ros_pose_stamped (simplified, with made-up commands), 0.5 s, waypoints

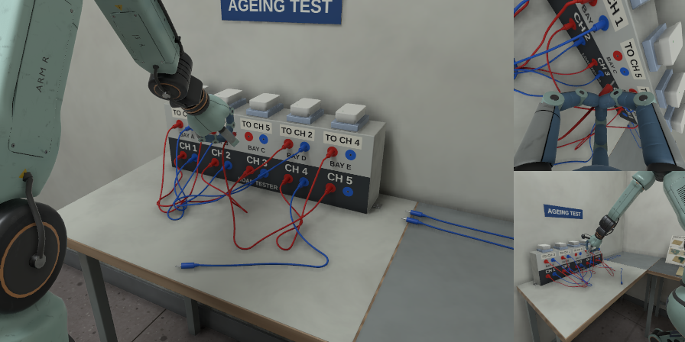R 539 164 187, 67 7 -74, 48 -80 36, 0, tips 0 -8 133, 6 3 131, -7 7 134. Base. Camera -153 -468 546, 71 56 -43, 61 -79 -3
pose: {position: {x: 0.5393, y: 0.1637, z: 0.1867}, orientation: {x: 0.880, y: 0.307, z: 0.354, w: 0.083}}
gripper: {position: 0.0002}
thumb: {thumb_x: 0.0000, thumb_y: -0.0082, thumb_z: 0.1330}
index: {index_x: 0.0056, index_y: 0.0033, index_z: 0.1305}
middle: {middle_x: -0.0068, middle_y: 0.0068, middle_z: 0.1337}
base: {forward: 0.0000, left: 0.0000, turn_left: 0.000}

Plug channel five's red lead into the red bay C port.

pose: {position: {x: 0.6000, y: 0.1896, z: 0.1617}, orientation: {x: 0.890, y: 0.261, z: 0.365, w: 0.081}}
gripper: {position: 0.0000}
thumb: {thumb_x: 0.0000, thumb_y: 0.0043, thumb_z: 0.1237}
index: {index_x: -0.0064, index_y: -0.0039, index_z: 0.1201}
middle: {middle_x: 0.0089, middle_y: -0.0045, middle_z: 0.1184}
base: {forward: 0.0001, left: 0.0000, turn_left: 0.000}
